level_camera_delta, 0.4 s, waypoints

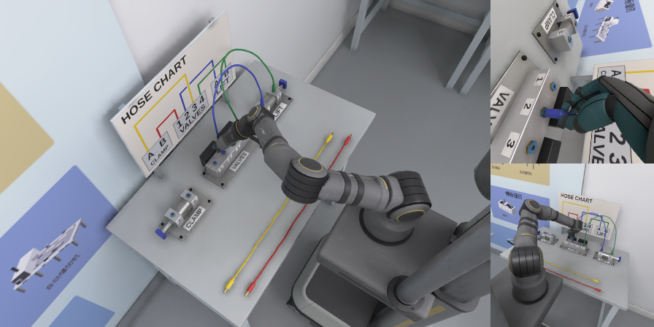R -147 1049 684, -26 86 43, -86 0 -51, 5, tips 13 29 105, 20 48 105, 5 45 105. Base. Camera 1152, -6 86 50, 100 7 0

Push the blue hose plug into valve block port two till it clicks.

R500501500500500500495t502522492i498489496m499492495 B500500500
